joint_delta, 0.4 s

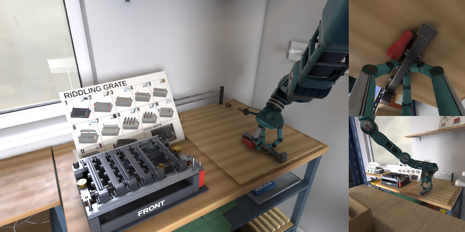R joints 28 38 37 28 -104 44, 488 -155 29, 0 1 -100, 31 -95 0, 26, tips 0 -31 153, 14 8 149, -14 8 149. Torso joints 774. Base. Camera -205 324 562, 87 -15 -46, -18 -98 -1

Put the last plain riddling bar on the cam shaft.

R496543544513441538484t500534483i479486485m521486485 B500500500
